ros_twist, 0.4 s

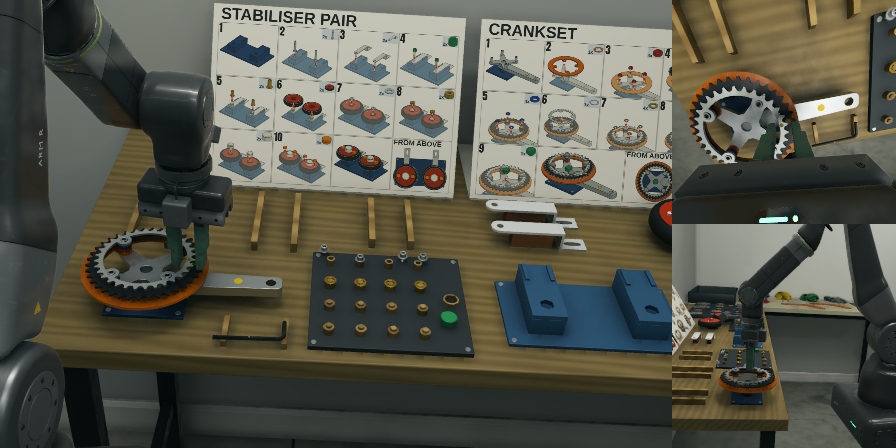R 430 -158 71, -1 0 -100, -25 -97 0, 22. Base. Camera -441 -231 737, 81 -11 -57, -10 -99 5

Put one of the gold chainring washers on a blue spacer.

twist: {linear: {x: 0.011, y: -0.118, z: 0.061}, angular: {x: 0.00, y: 0.00, z: 0.08}}
gripper: {position: 0.026}
cmd_vel: {linear: {x: 0.000, y: 0.000}, angular: {z: 0.000}}
